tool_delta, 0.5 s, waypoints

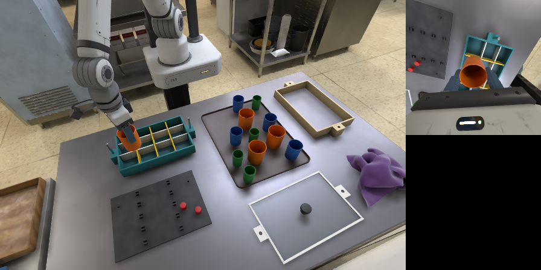R -279 484 430, 1 100 0, -66 1 75, 57. Base. Camera 649, -5 76 65, 100 7 0

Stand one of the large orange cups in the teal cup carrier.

R537509548500501496488 B500500500
